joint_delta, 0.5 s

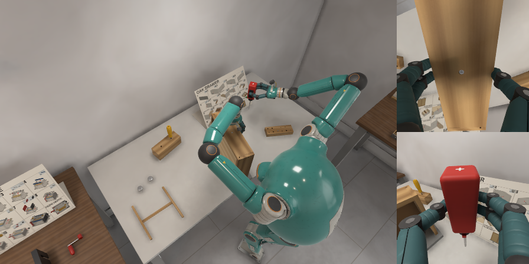R joints 52 135 -60 137 122 23 79, 468 -378 333, 94 26 -24, 27 -96 0, 35, tips 0 -27 145, 12 25 146, -12 25 145. L joints 122 28 -74 86 108 -93 -42, 417 -81 280, 0 0 -100, 59 80 0, 88, tips 0 53 145, 12 -53 146, -12 -51 146. Torso joints 450. Base. Camera 42 684 1403, 37 -47 -80, -79 -61 -2

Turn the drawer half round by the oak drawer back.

R500501500501499500501486t500542478i500465484m500463480 L479486532493471471179485t500449487i500545492m500541493
